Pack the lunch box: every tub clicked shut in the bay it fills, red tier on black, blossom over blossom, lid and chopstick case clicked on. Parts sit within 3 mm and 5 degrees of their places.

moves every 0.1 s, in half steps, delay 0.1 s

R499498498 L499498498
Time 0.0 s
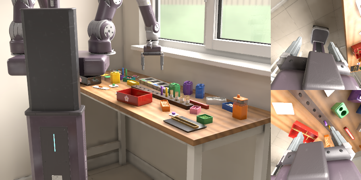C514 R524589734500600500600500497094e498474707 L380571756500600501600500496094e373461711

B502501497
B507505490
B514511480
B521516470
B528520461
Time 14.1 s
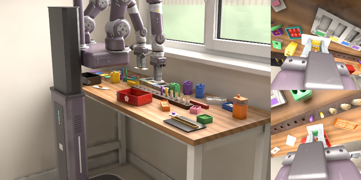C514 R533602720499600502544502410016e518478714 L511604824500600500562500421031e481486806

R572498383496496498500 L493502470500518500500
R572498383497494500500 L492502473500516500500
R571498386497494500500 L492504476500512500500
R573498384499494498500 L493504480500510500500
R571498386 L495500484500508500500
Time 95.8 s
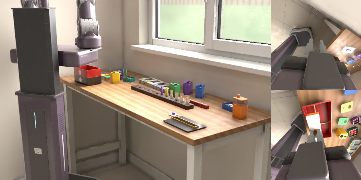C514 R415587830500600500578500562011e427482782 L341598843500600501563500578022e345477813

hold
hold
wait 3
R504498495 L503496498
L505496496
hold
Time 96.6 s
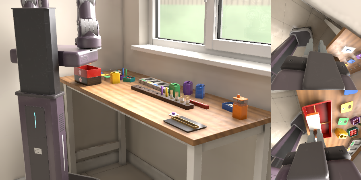C514 R416587830500600500578500562011e427482782 L341598843500600500563500578022e345477813

hold
hold
R488504501
R477512503500498500500
R475526504
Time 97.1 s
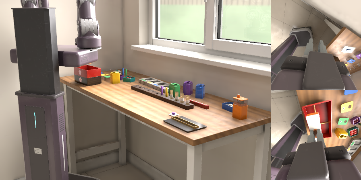C514 R415587830500600500578500562011e427483782 L341598843500600500563500578022e345477813

R480536503501498502500
R490540500
R498538497
R499540496
R500538497
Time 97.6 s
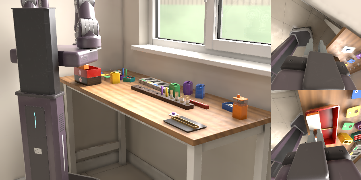C514 R410597831500600500577500563011e423490786 L341598843500600500563500578022e345477813

R500534497
R500530497
R500524497
R500520497
hold
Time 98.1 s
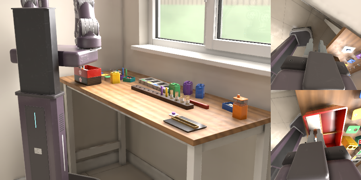C514 R410606831500600500577500563011e422496789 L341598843500600500563500578022e345477813

hold
hold
R502502496500500500510
R502502496500500500507
hold
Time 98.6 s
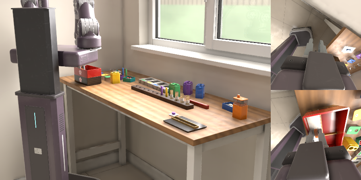C514 R410607832500600500577500563020e422497790 L341598843500600500563500578022e345477813

hold
R502492496
R500478497
R502464499
R500458497
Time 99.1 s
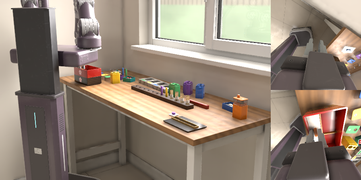C514 R410605832500600500577500563018e422496789 L341598843500600500563500578022e345477813

R500466497
R500480497
R502494499500500500509
R502498499
hold
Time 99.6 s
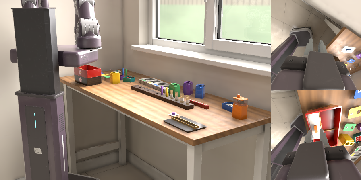C514 R410599832500600500577500563027e423491787 L341598843500600500563500578022e345477813

hold
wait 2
B502500497
B507498488
B515496474
B523494460
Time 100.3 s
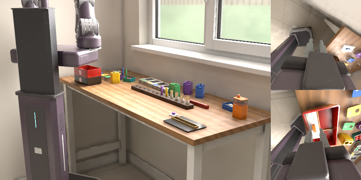C514 R413599832500600500579500561027e424491787 L345598845500600501564499576022e347477815

B530493449
B536491439
B540489432
B542488427
B543488425
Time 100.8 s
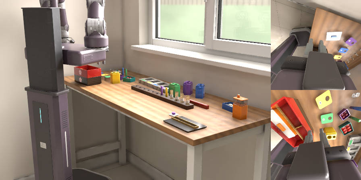C514 R447599840500600500590500543027e446491793 L383598867500600500579500561022e376477835

B543487424
B541488428
B537490435
B533491443
B527493454
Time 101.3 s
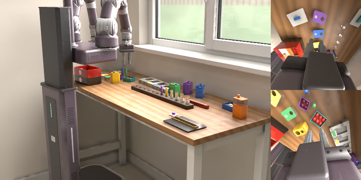C514 R489599838500600500598500518027e476491792 L434598881500600500592500538022e420477852

B520495466
B512497479
hold
hold
hold
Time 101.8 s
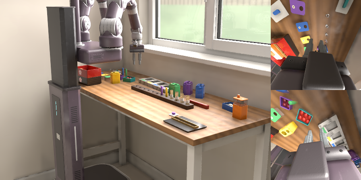C514 R503599834500600500600500509027e488491790 L452598882500600500595500530022e438477855

hold
hold
hold
hold
hold
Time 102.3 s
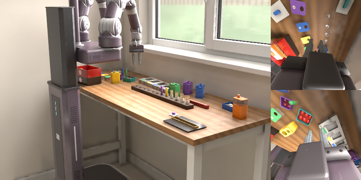C514 R503599834500600500600500509027e488491790 L452598882500600500595500530022e438477855

R501498482 L498498501
R508498464500502500500 L503500508
R516500438500506500500 L506500515
R522500413500508500500 L510502523
R528500394500510500500 L513502533
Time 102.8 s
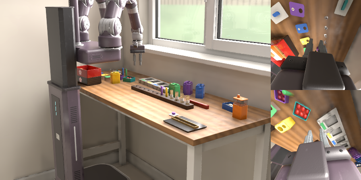C514 R505599825500600500600500507027e489488787 L452598885500600500595500530022e439478856

R529500383500514500500 L514504542
R530500377499516498500 L517506550
R530500374499516498500 L519508558
R530500374497516500500 L521506564
R530500377497518500500 L523508563
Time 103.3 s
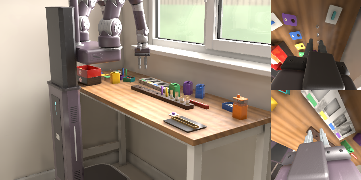C514 R513600794500600501600500494027e496480772 L457600899500600500595500530022e441484863

R530502377497520500500 L521510562
R530502377498520501500 L521514562
R530502377500520500500 L522520559
R530502377499520498500 L519526551502502499500
R530502377497522500500 L514532542
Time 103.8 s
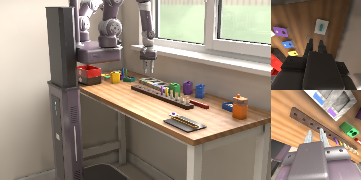C514 R521601762500600502597501476027e504477754 L463605915500600500595500530022e443495871

R530500377497522500500 L510536530
R529502375497520500500 L505540516
R529502375497520500500 L500540507
R529502375497522500500 L500536500
R530502377496522498500 L500528500
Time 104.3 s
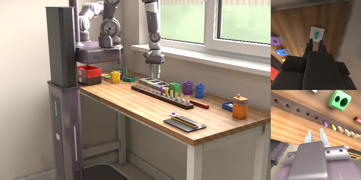C514 R528601731499600501591501458027e511477732 L465615922500600500596500529022e445508876

R530502374497520500500 L499518498
R530502374497520500500 L499510498
R530502374497520500500
R529502375497520500500
R530502374497518500500
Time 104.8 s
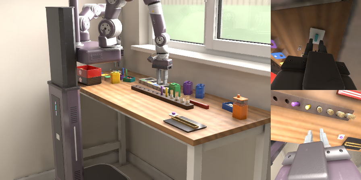C514 R537602699500600501581501441027e513480711 L465619921500600500596500529022e445512877

R529502375497518500500
R529504375497518500500
R530508377497516500500
R527520384497514500500
R524536396497512500500
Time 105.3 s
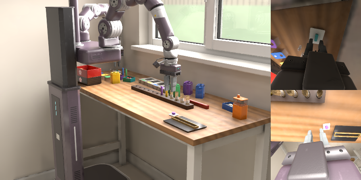C514 R545603667500600501571501429027e514489693 L465619921500600500596500529022e445512877

R517556427497508500500
R509566458497506500500
R502554483
R499534496
R500516500
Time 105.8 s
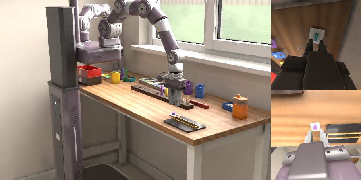C514 R548617654499600501566501425027e518505682 L465619921500600500596500529022e445512877

R498506501
hold
hold
R499498498
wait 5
R497498502 L497500502
hold
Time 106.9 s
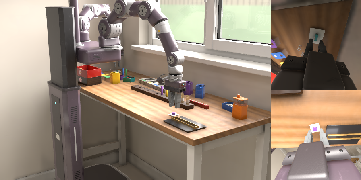C514 R548619654500600500566500425027e518507682 L465619921500600500596500529022e445512877

hold
R497498500
hold
L497500500
L498512501
L498526501
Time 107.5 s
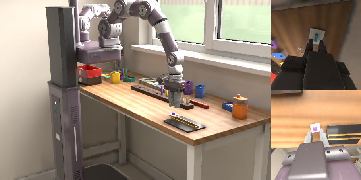C514 R548619654500600500566500425027e518506682 L465620922500600501596500529022e445512878

L498536501
L497536502
L498526501
L497514500
hold
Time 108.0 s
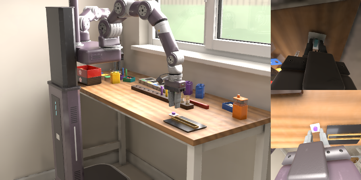C514 R548619654500600500566500425027e518506682 L465628922500600500596500529022e446519879

hold
hold
L500500500500500500478
hold
hold
L497498500
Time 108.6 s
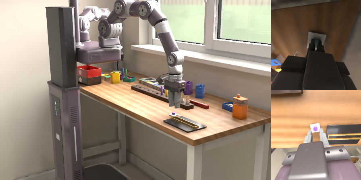C514 R548619654500600500566500425027e518506682 L465629922500600500596500529011e446520879

L497492500
L497478500
L497458500
L497438500
L498422497
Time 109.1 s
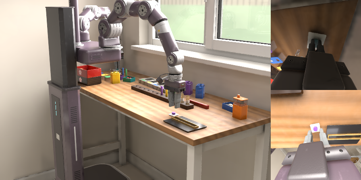C514 R548619654500600500566500425027e518506682 L465624922500600501596500529011e446516878

L500414493
L505420476500496500500
L510438450498488501500
L512460423498482501500
L516476405498476501500
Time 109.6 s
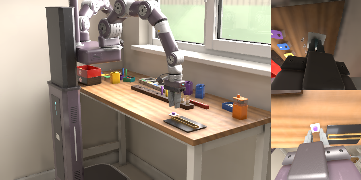C514 R548619654500600500566500425027e518506682 L466604917500600501594499533011e445498872

L519488396498472501500
L519496396499470498500
L519500396499468498500
L517500397497466500500
L517500397497466500500
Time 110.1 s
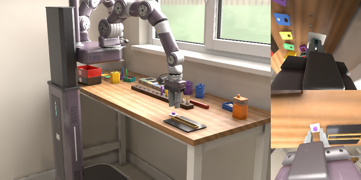C514 R548619654500600500566500425027e518506682 L471601890500600502583499556011e450486858

L517500397499468498500
L519502396499470498500
L518504394497472500500
L516508402497478500500
L514516419499484498500
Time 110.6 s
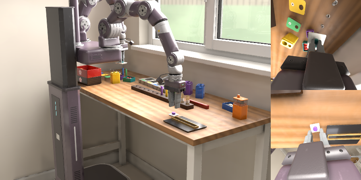C514 R548619654500600500566500425027e518506682 L477602863500600501564499577011e456480844

L509520443
L504516469497496500500
L500512487
L499506496500500500500
hold
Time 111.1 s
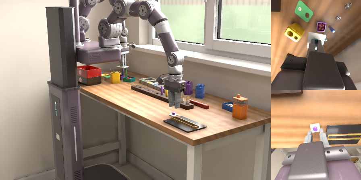C514 R548619654500600500566500425027e518506682 L480606850500600500557500582011e461482838

hold
hold
hold
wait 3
R494512502 L510502493
R492526503499502498500 L522506483
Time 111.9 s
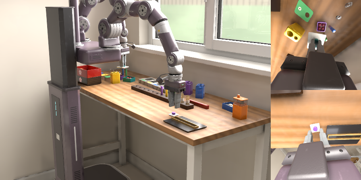C514 R548619654500600500566500425027e518506682 L480606849500600501558499582011e462482838

R494536502 L538518474
R496536501 L546528468
R498526501 L536542475
R498514501 L519550486
L504546495
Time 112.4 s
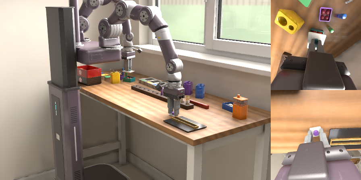C514 R547628654500600500566500425027e519513680 L490614843499600501558500582011e470489834

L497538500
L498528501
L497522500
L497520500
L497516500
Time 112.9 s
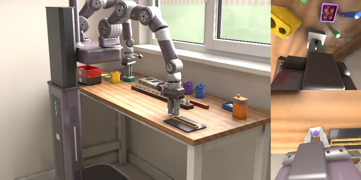C514 R547628654500600500566500425027e519513680 L490622842500600501558499582011e474498835

L497518500
hold
hold
R500498503500500500473
hold
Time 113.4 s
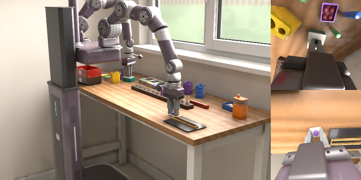C514 R547628654500600500566500425027e519513680 L490623842501600501558499582011e474498835

hold
hold
R501498502 L497514500
R501488502 L497502500
R501474502 L497484500
R498454501 L498454501
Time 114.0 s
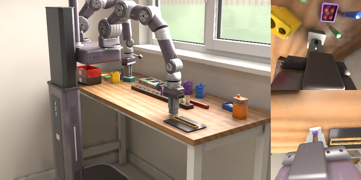C514 R547627654500600500566500425016e519513680 L490622842500600501558499582011e474498835

R497438500 L498426501
R496424498 L496408501
R497416500 L496396501
R498426501 L497404500
R498442501 L497422500
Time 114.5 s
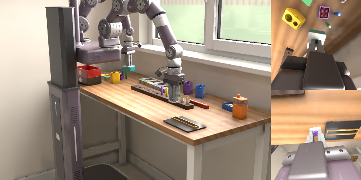C514 R547609654501600499566499425016e516499684 L490601842501600501558499582011e465482831

R500466500 L498452501
R500484500 L498476501
R498494501 L498492501
hold
L498498501
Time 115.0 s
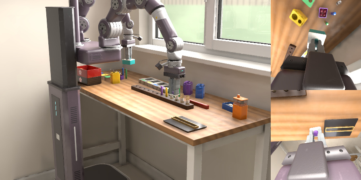C514 R547603654500600500566500425016e514493685 L490592842500600501558499582011e459474828

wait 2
B496502507
B490506519
L494498502499500498500 B483510533
L491498502 B476514545
R493494500 B470517556
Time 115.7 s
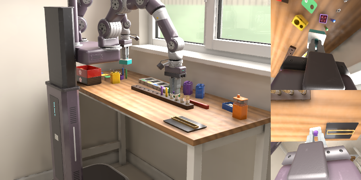C514 R549603660500600500570500428016e513493690 L482592845500600501553500585011e451474829

B465519565
B462520571
B461521574
B460521576
B461521574
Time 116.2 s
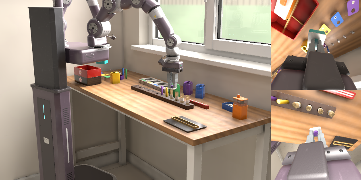C514 R548603689500600500585500447016e507494709 L439592852500600500531500595011e413474829

B463520570
B467518562
B472515553
B478512543
B485509530
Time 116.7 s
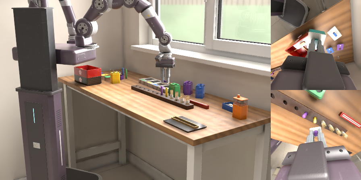C514 R541602717500600500595499469016e497494726 L395592848501600501507499600011e376474820

B491505516
hold
hold
hold
hold
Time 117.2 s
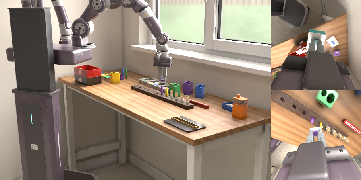C514 R539602723500600500597500475016e494494730 L385592845500600501501499600011e368474816

L494498499
hold
hold
hold
hold
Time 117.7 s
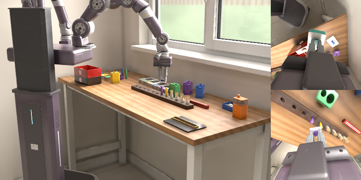C514 R539602723500600500597500475016e494493730 L385592846500600501501499600011e368474817

R497496500 L508498497500504500500
R497492500500502500500 L518496491500510500500
R497490500500506500500 L535494483500522500500
R499490498500508500500 L547492479500532500500
R499488498500512500500 L556492478499542498500
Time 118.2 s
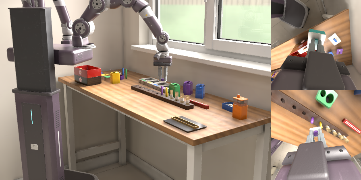C514 R539601723500600500596500473016e493493730 L390591844500600501510499600011e370474815

R497484500500514500500 L560492477499548498500
R497482500500516500500 L559490475499552498500
R497482500500516500500 L557490477499552498500
R497484500501516502500 L559490475500552497500
R497486500501514502500 L560492477500550497500
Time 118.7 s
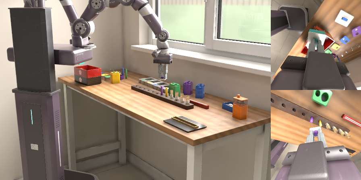C514 R539598723500600500592500461016e492490730 L406589838500600500551500586011e378474810

R499488498500512500500 L556492478500542500500
R497490500500508500500 L548492481500532500500
R497492500500504500500 L533492487499520498500
R497492500 L517496492499510498500
L506498495
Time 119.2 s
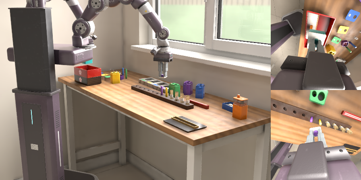C514 R539596723500600500588500452016e491489730 L420588833500600501577500564011e385476807

hold
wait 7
L497498500
hold
hold
L509500496
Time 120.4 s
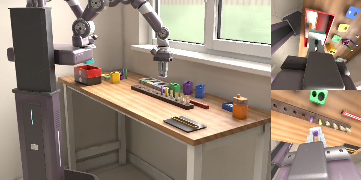C514 R539595723500600500588500452016e491489730 L421588832500600500578500563011e385476806

L524502489
L541508481
L549518478
L538528484
L520534490
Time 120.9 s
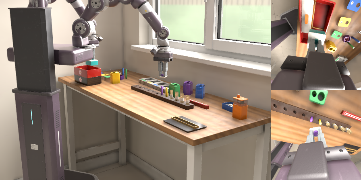C514 R539595723500600500588500452016e491489730 L430591828500600501578500563011e391480805

L506536495
L499536498
L497536500
L500536500
L499534498
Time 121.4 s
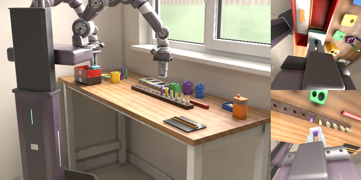C514 R539595723500600500588500452016e491489730 L432601828500600500578500563011e396487806

L497528500
L497522500
L497518500
hold
hold
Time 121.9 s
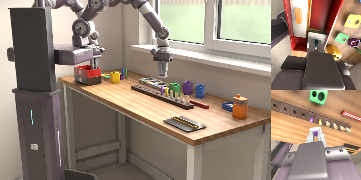C514 R539595723500600500588500452016e491489730 L432608828500600500578499563011e399492808

hold
L497502500500500500510
R497498500 L497502500500500500509
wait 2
R495498506 L497494500
R488498521 L497482500
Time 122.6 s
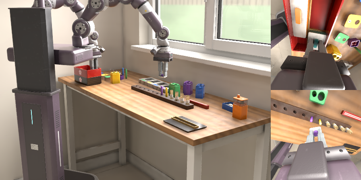C514 R539595723500600500588500452016e491489730 L432608828500600500578500563020e399493808

R477500545 L497470502
R466500571 L494460505
R458500594 L488460517500506500500
R452502609 L478468534500514500500
R448502617 L470478550500522500500
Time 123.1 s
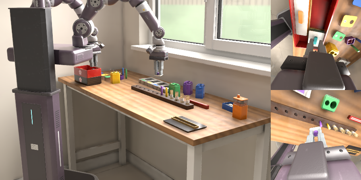C514 R532596737500600499588500452016e488485739 L431601829500600501579499561020e395487808

R446502621 L463486561500530500500
R446502621 L461492565500536500503
R446504621 L463496563500540500500
R446504621 L463498561500542500500
R446502621 L463498558501542502500
